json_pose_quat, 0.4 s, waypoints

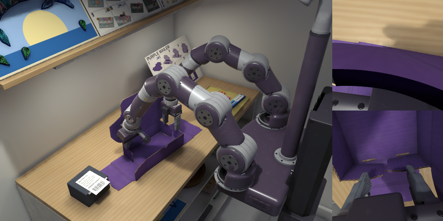R 494 -70 83, 1 1 -100, 99 -15 0, 65. L 574 169 84, 35 -6 -93, -16 -99 0, 0. Base. Camera -179 894 962, 49 -67 -56, -82 -57 -3
{"right": {"position": [0.494, -0.070, 0.083], "rotation": [0.000, -0.760, -0.650, -0.004], "gripper": 0.065}, "left": {"position": [0.574, 0.169, 0.084], "rotation": [0.014, 0.980, -0.080, 0.182], "gripper": 0.000}, "base": [0.000, 0.000, 0.000]}

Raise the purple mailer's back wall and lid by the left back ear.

{"right": {"position": [0.493, -0.070, 0.076], "rotation": [0.000, -0.760, -0.650, -0.005], "gripper": 0.066}, "left": {"position": [0.573, 0.169, 0.078], "rotation": [0.015, 0.981, -0.079, 0.178]}}
